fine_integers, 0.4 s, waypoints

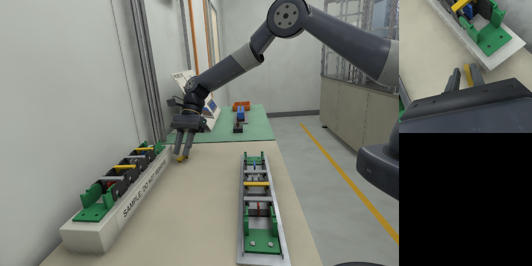R 647 -239 915, 38 46 -81, 76 -65 -1, 28. Base. Camera 641 442 1179, -8 -95 -30, -99 12 -11
64716,-23891,91463,-25051,-11408,-8119,2784,0,0,0

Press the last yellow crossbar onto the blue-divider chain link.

64812,-23881,90407,-25060,-11399,-8126,2784,-1,4,0
